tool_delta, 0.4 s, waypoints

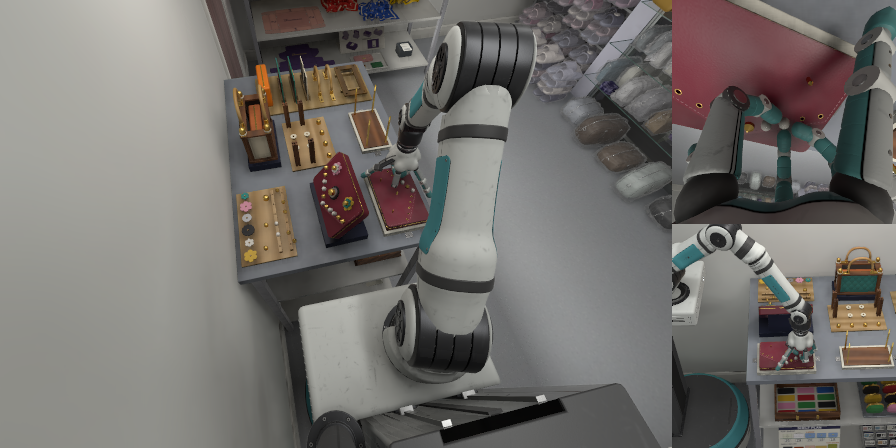R 205 782 623, 0 100 0, 36 0 93, 19, tips 0 -18 132, 108 -35 134, 10 14 133, -10 14 133, -112 -36 130. Base. Head -12 60. Camera 825, 0 87 50, 100 0 0

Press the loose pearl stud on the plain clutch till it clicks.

R500500489500500500501t500500500i504499496m500500500r500500500l501500500 B500500500
